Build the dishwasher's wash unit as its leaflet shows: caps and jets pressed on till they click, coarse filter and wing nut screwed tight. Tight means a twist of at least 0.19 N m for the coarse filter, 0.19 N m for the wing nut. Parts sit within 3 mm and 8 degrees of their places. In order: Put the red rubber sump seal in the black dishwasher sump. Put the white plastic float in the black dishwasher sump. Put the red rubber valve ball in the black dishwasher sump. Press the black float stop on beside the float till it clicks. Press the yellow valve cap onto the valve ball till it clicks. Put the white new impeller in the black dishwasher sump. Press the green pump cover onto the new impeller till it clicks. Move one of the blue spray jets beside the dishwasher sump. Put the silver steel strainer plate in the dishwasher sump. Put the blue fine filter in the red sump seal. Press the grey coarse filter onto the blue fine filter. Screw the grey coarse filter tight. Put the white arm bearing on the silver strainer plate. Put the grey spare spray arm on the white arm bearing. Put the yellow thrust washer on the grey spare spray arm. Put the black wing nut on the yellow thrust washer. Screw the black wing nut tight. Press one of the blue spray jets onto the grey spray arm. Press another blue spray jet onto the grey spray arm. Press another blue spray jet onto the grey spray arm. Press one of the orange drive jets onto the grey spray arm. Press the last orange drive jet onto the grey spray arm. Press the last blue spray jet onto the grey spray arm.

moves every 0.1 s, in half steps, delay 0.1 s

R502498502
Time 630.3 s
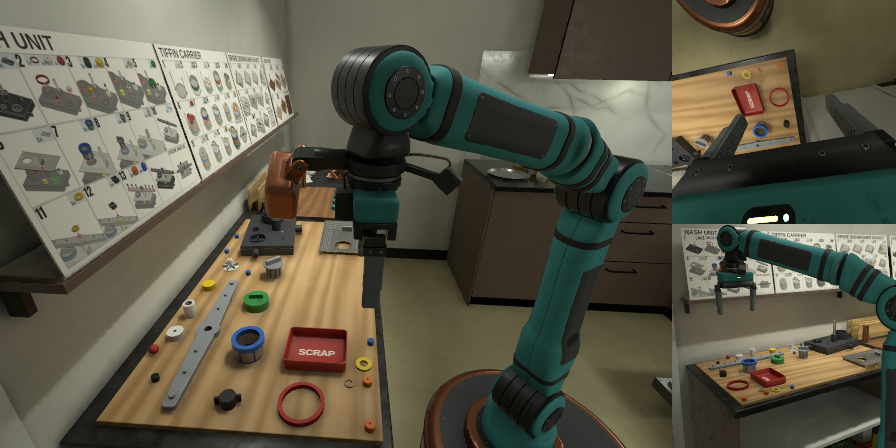C524 R510563347500600500498500400110

R498494511499500506500
R492490524499500516500
R482480546500502535500
R474472568501502553500
R465462586502502567500
R459456599501502575500
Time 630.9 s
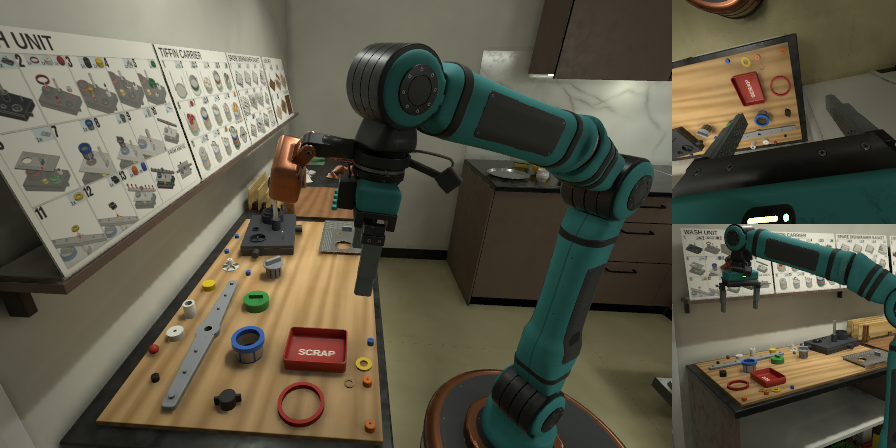C524 R507562352485599500497500400110

R456452604502502579500
R456450606503502583500
R458448605503502583500
R462446604505504582500
R466448595503504575500
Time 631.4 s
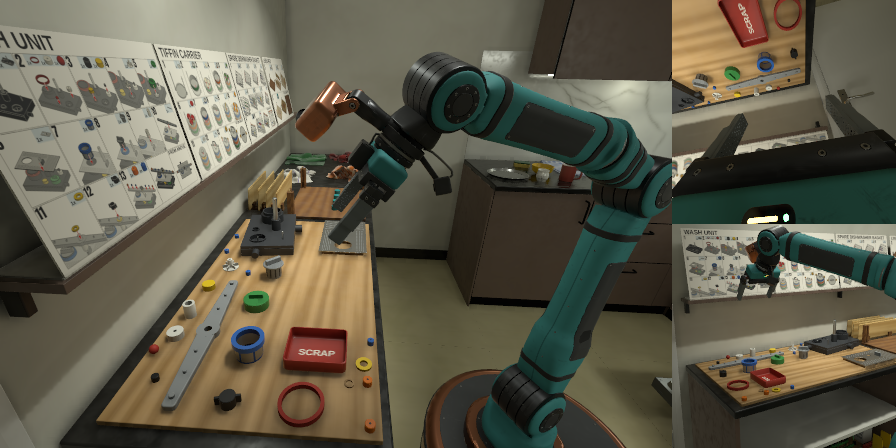C524 R499553373437578502496499400110

R474456580504502564500
R482466558503502548500
R490478536502500532500
R496488521501500518500
R500492512
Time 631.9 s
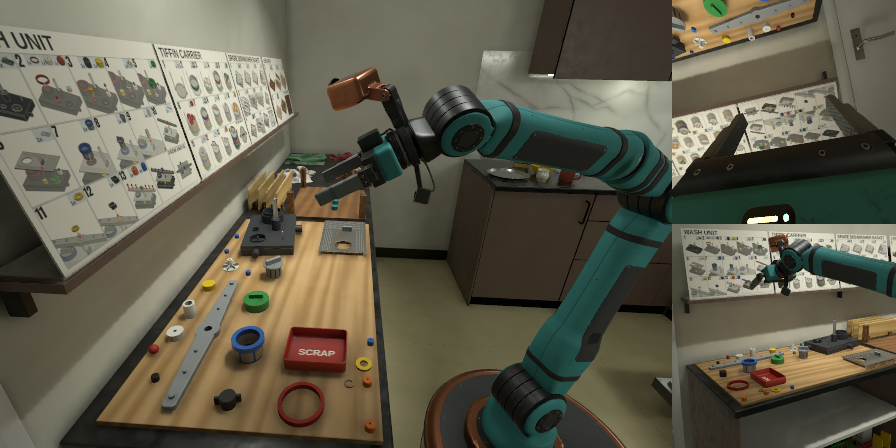C524 R493545388412547505494500400110

hold
hold
R502496500500500502500
hold
hold
hold
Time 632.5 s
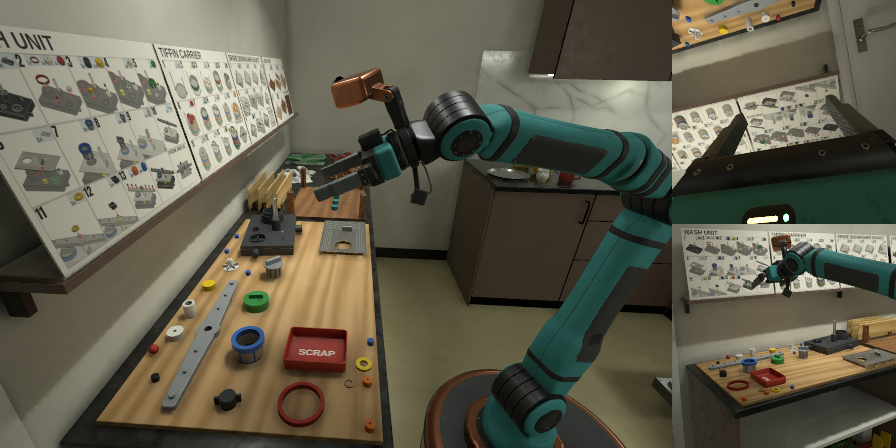C524 R493544389410543505494500400110

hold
hold
R504496501
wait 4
R503504518501500492460
R505510538501498482460
R504518568500496465460
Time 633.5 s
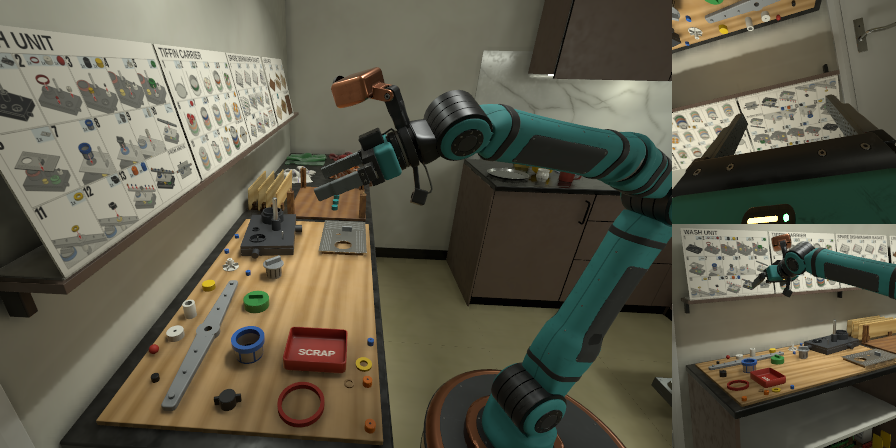C524 R493544390410544505494500400103

R507526592499492451460
R508528612498490443460
R512532622499488437460
R513530628500488435478
R514530632502488433500
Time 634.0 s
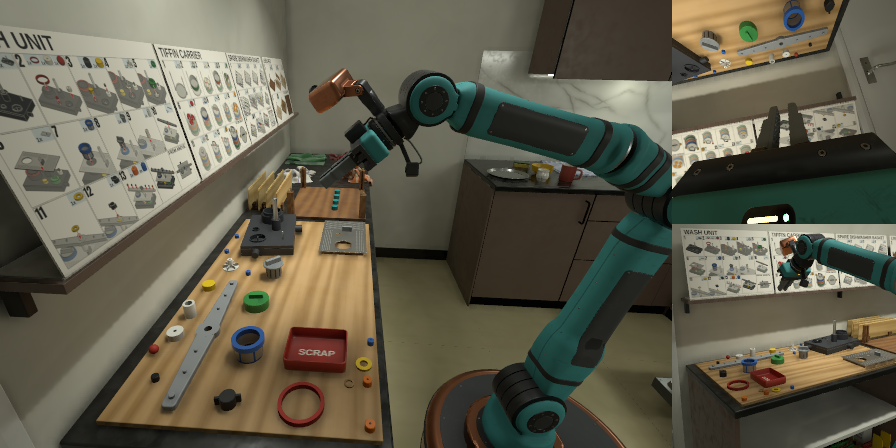C524 R494550408428569501499500400002

R514530634504488432500
R516528635506488432500
R516528635506490432500
R518526631506490434500
R515522617508492442500
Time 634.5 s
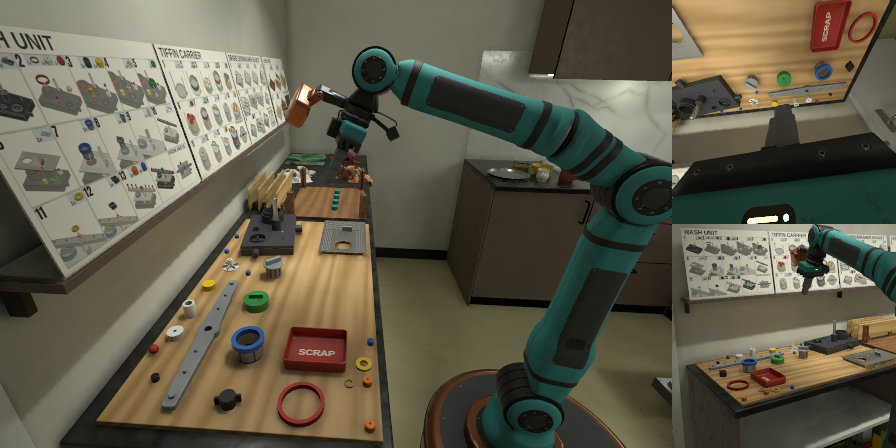C524 R496556434467594497508500400000

R513516595508492452500
R510508565506496466500
R507504539504498479500
R506502519
R506500509503500493500
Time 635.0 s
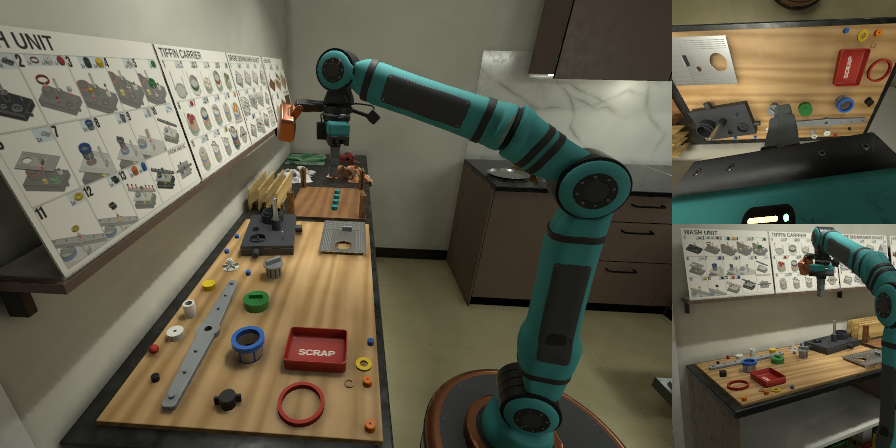C524 R498560452497600499513500401000

hold
hold
hold
hold
R499510482500510500540
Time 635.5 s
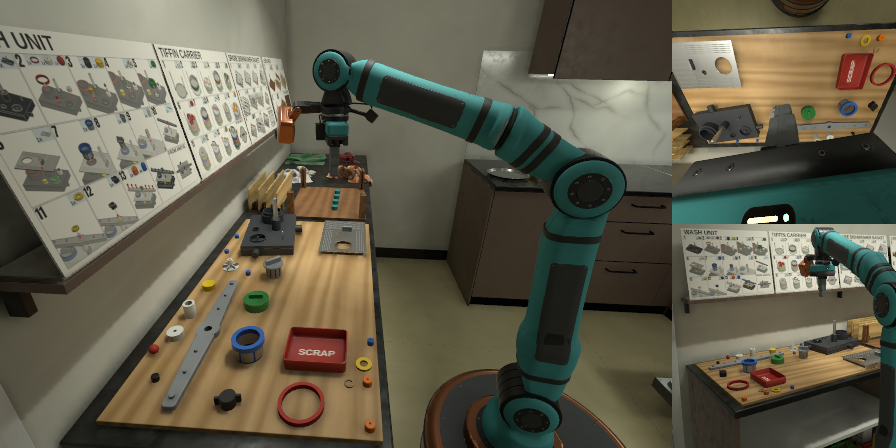C524 R499560454500600500513500401000

R495526462500524498540
R492548434499544496540
R492564412499562496540
R491576394499574496540
R492582386499580496540
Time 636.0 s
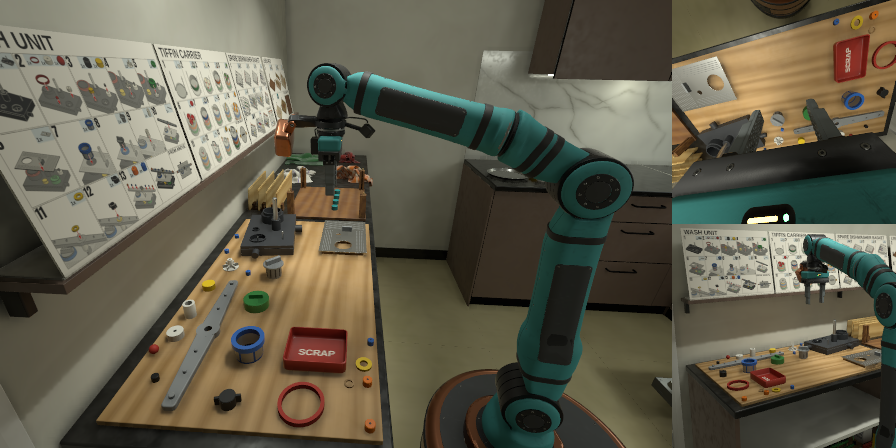C524 R497568443502600500488500401072

R489584382497582496521
R488586380497584496500
R488586380497584496500
R488586380495584495500
R488586380495584497500
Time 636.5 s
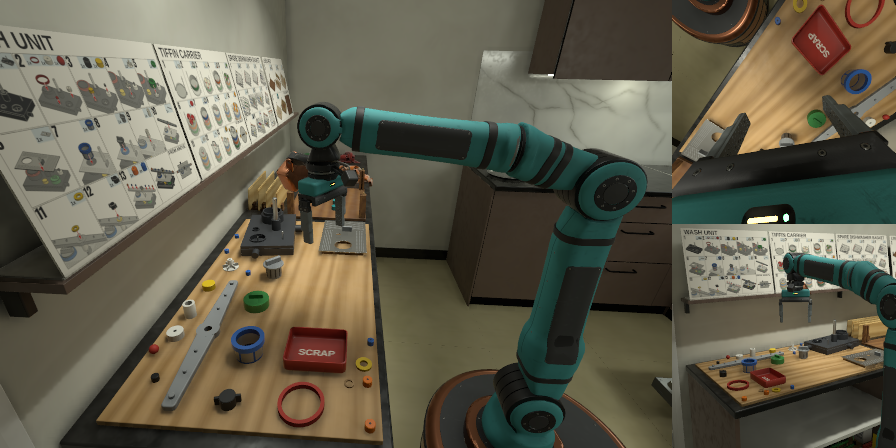C524 R494586420504600497435500424102

R487588380493584497500
R487586380494584499500
R487586380494584499500
R487586380494582499500
R487586380494582499500
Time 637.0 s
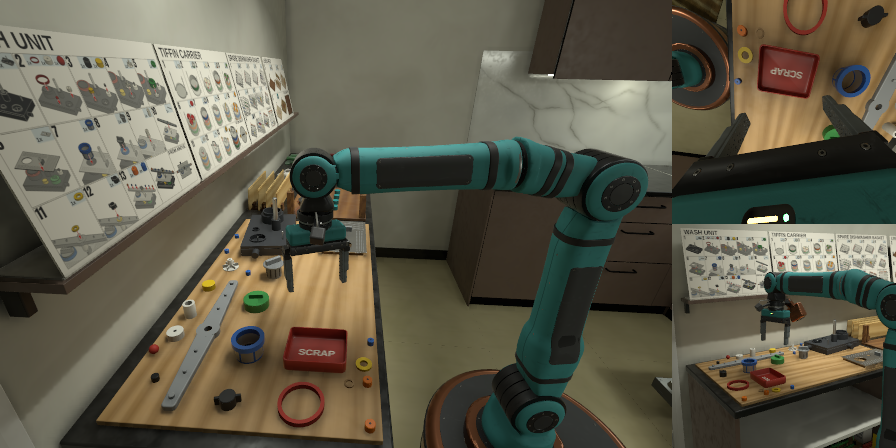C524 R491604395502600492404500473102

R485586381494584499500
R485586383492584501500
R485588383492584501500
R484584387494580503500
R486574403494570503500
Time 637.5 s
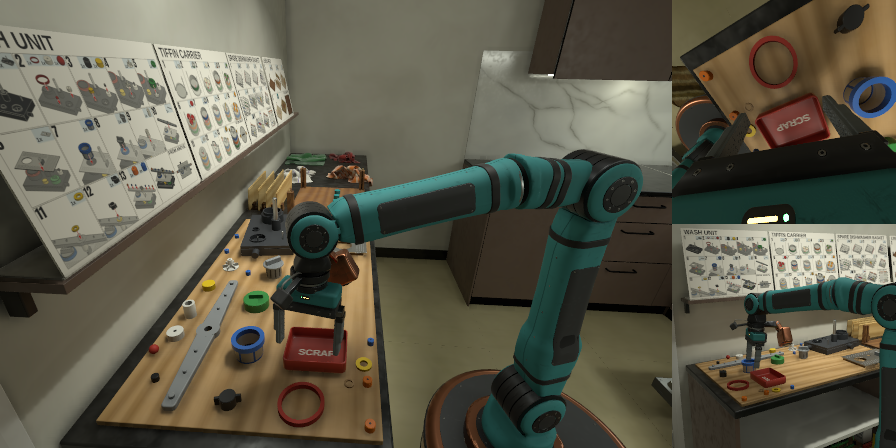C524 R487622371496599488405500532102

R488562423496556503500
R493544450496536501500
R497530472496520501500
R500516488
R501506496498504500500
